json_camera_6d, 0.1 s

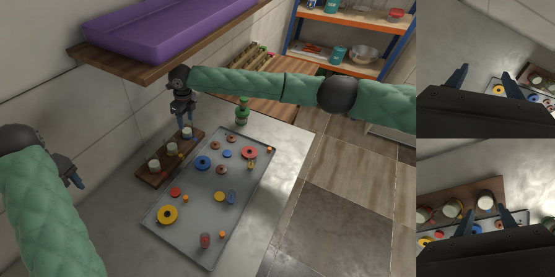R -92 -70 911, 1 69 73, 54 -62 57, 52. L -366 157 571, 0 68 73, 38 -68 63, 75. Base. Camera 725, -1 -69 -73
{"right": {"position": [-0.092, -0.070, 0.911], "rotation": [-0.841, -0.389, 0.375, 0.540, -0.616, 0.574], "gripper": 0.052}, "left": {"position": [-0.366, 0.157, 0.571], "rotation": [-0.925, -0.276, 0.261, 0.379, -0.677, 0.631], "gripper": 0.075}, "base": [0.000, 0.000, 0.000]}

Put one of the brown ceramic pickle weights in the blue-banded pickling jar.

{"right": {"position": [-0.093, -0.074, 0.906], "rotation": [-0.841, -0.389, 0.375, 0.540, -0.616, 0.573], "gripper": 0.052}, "left": {"position": [-0.366, 0.157, 0.571], "rotation": [-0.925, -0.276, 0.261, 0.379, -0.677, 0.631], "gripper": 0.075}, "base": [0.000, 0.000, 0.000]}
